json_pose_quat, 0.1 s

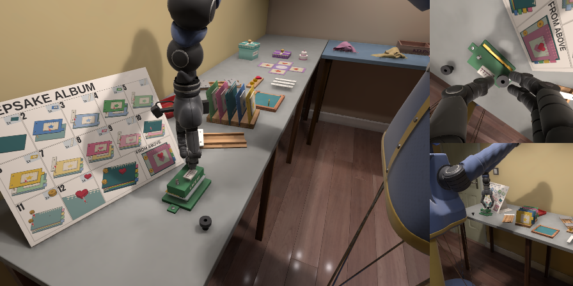R 606 49 97, 0 -1 -100, 64 -77 0, 28, tips 0 -26 177, 15 25 178, -15 24 178. Base. Camera 303 552 509, 36 -77 -54, -90 -43 1
{"arm": {"position": [0.606, 0.049, 0.097], "rotation": [0.003, 0.941, 0.339, -0.003], "gripper": 0.028, "thumb": [0.000, -0.026, 0.177], "index": [0.015, 0.025, 0.178], "middle": [-0.015, 0.024, 0.178]}, "base": [0.000, 0.000, 0.000]}

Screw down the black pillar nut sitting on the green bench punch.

{"arm": {"position": [0.605, 0.048, 0.097], "rotation": [0.002, 0.845, 0.534, -0.004], "thumb": [0.000, -0.025, 0.177]}}
